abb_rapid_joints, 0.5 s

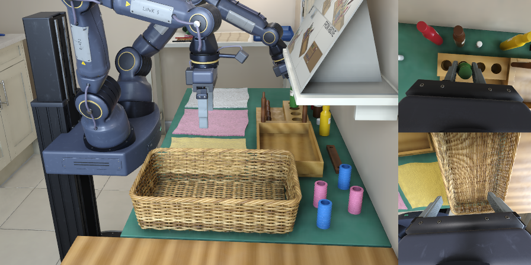R joints 6 7 -10 91 -19 77 -12, 400 -384 230, 0 0 -100, 0 -100 0, 110. L joints -10 44 -8 75 -24 39 16, 663 190 112, 42 0 -91, 0 -100 0, 33. Torso joints 480. Base. Camera 523 -1398 611, -13 91 -39, 99 12 -4
T_ROB_R: MoveAbsJ [5.7,7.0,-9.8,91.4,-18.6,76.9,-11.9], vmax, fine, tool0;
T_ROB_R: g_MoveTo 110.0;
T_ROB_L: MoveAbsJ [-10.2,44.2,-8.4,74.8,-23.8,39.4,16.5], vmax, fine, tool0;
T_ROB_L: g_MoveTo 33.0;
Set_torso [480.3];
Set_base [0.0,0.0,0.0];

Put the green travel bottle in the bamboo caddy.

T_ROB_L: MoveAbsJ [-9.5,44.5,-8.1,75.2,-23.5,38.4,16.2], vmax, fine, tool0;
T_ROB_L: g_MoveTo 27.0;
Set_base [0.1,0.2,0.0];
